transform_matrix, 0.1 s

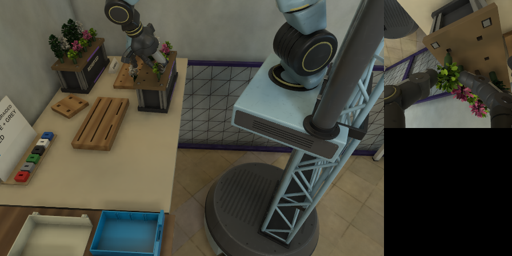R 544 100 1009, -6 -40 -91, 99 -13 -1, 28, tips 0 -26 175, 30 94 176, 0 25 178, -30 95 176. Base. Camera 1 778 1521, 35 -62 -70, -87 -49 0
matrix: 0.121 0.991 -0.060 0.544 0.904 -0.135 -0.405 0.100 -0.409 -0.006 -0.912 1.009; gripper: 0.028; thumb: 0.000 -0.026 0.175; index: 0.030 0.094 0.176; middle: 0.000 0.025 0.178; ring: -0.030 0.095 0.176
base: 0.000 0.000 0.000

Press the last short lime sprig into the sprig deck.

matrix: 0.130 0.991 -0.038 0.544 0.907 -0.135 -0.399 0.102 -0.401 0.018 -0.916 1.005; gripper: 0.013; thumb: 0.000 -0.010 0.170; middle: 0.000 -0.001 0.168
